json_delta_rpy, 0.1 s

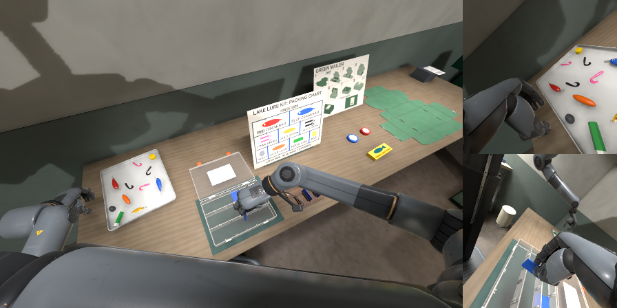R 314 -23 123, -6 15 -99, -36 92 16, 0, tips 17 40 123, 24 54 124, 6 53 124, -14 43 56. L 282 572 98, 4 2 -100, -87 -50 -4, 34, tips 17 -21 123, 26 -72 124, 6 -72 124, -13 -40 66. Base. Head 6 54. Camera 123 7 729, 58 6 -81, 10 -99 0

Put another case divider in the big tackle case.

{"right": {"position": {"x": 1.5, "y": 17.2, "z": -1.5}, "rotation": {"roll": -2.2, "pitch": -1.0, "yaw": 3.6}}, "left": {"grip": 0.36}}
